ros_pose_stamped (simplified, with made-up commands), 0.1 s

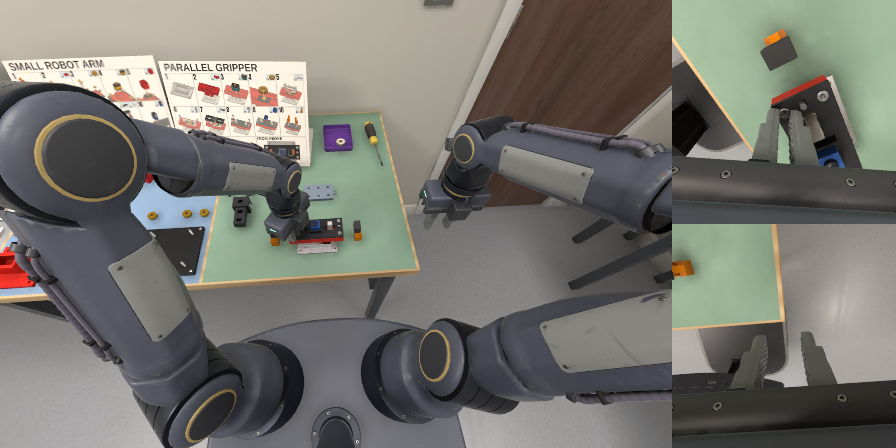R 337 -249 172, 0 0 -100, 0 -100 0, 32. L 384 77 77, 0 0 -100, 86 -52 0, 9. Base. Head -4 58. Camera 40 -6 671, 53 -4 -85, -7 -100 0
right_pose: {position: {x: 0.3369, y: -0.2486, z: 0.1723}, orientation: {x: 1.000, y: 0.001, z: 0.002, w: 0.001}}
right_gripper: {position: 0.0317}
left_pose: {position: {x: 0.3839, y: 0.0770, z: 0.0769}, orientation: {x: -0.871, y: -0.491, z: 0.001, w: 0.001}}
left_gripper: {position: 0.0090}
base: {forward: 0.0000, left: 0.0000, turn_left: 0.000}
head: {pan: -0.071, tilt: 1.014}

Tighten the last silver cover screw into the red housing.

right_pose: {position: {x: 0.3370, y: -0.2486, z: 0.1721}, orientation: {x: 1.000, y: 0.001, z: 0.002, w: 0.002}}
left_pose: {position: {x: 0.3827, y: 0.0788, z: 0.0773}, orientation: {x: -0.961, y: -0.275, z: -0.001, w: 0.000}}
left_gripper: {position: 0.0060}
